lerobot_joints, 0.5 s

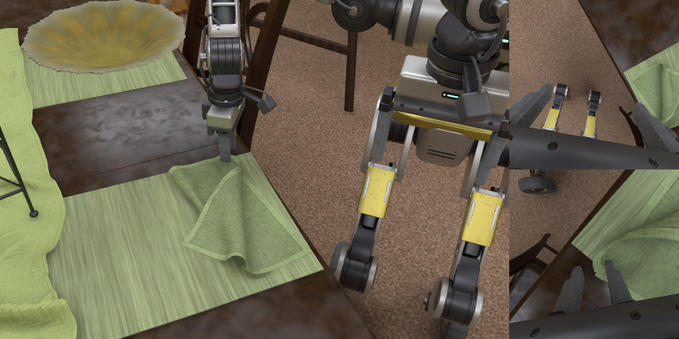R joints 5 122 -41 132 96 -44 -73, 247 -411 16, 1 0 -100, 99 15 1, 30. L joints 121 -2 -100 58 122 -98 60, 463 -44 271, 0 0 -100, 0 -100 0, 110. Torso joints 285. Camera 987 -70 670, -71 -27 -66, -36 93 1
{"right_j1.pos": 5.3, "right_j2.pos": 122.4, "right_j3.pos": -40.5, "right_j4.pos": 131.6, "right_j5.pos": 96.5, "right_j6.pos": -44.2, "right_j7.pos": -73.4, "right_grip.pos": 27, "left_j1.pos": 121.4, "left_j2.pos": -2.1, "left_j3.pos": -99.9, "left_j4.pos": 57.9, "left_j5.pos": 122.3, "left_j6.pos": -97.8, "left_j7.pos": 59.6, "left_grip.pos": 100, "t1.pos": 284.5}

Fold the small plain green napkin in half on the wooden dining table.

{"right_j1.pos": 9.4, "right_j2.pos": 125.7, "right_j3.pos": -38.0, "right_j4.pos": 131.6, "right_j5.pos": 104.6, "right_j6.pos": -49.2, "right_j7.pos": -75.0, "right_grip.pos": 27, "left_j1.pos": 121.4, "left_j2.pos": -2.2, "left_j3.pos": -99.9, "left_j4.pos": 57.8, "left_j5.pos": 122.3, "left_j6.pos": -97.9, "left_j7.pos": 59.5, "left_grip.pos": 100, "t1.pos": 284.3}
